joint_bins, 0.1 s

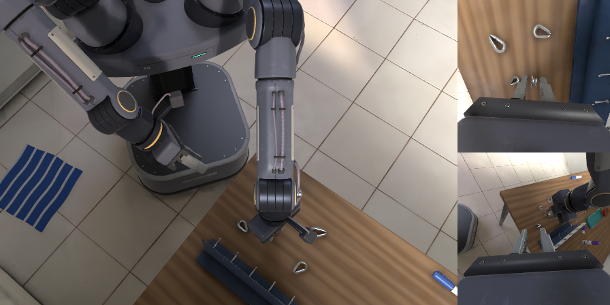R joints -1 33 12 107 18 20 62, 513 -28 193, 32 57 -76, 86 16 49, 26. L joints -13 73 -8 49 -18 58 44, 665 101 41, 10 5 -99, 43 -90 0, 26. Torso joints 541. Camera 887 -70 1105, -38 11 -92, 29 96 -1

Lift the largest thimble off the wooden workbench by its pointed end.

128 128 128 128 128 128 128 60 128 128 128 128 128 128 128 0 128
